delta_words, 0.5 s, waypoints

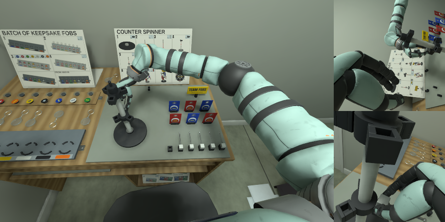R -160 386 320, 0 87 -49, -100 0 0, 6, tips 13 26 104, 13 52 106, 5 38 53. L -411 240 151, 10 80 59, -78 43 -45, 14, tips 12 -26 105, 20 -53 106, 6 -53 105. Base. Head -10 48. Camera 551, 1 79 61, 100 -2 0

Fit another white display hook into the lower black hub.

R right 0 open 8t500494500i500506500m500500505 L right 0t500500500i500500500m500500500 B500500500
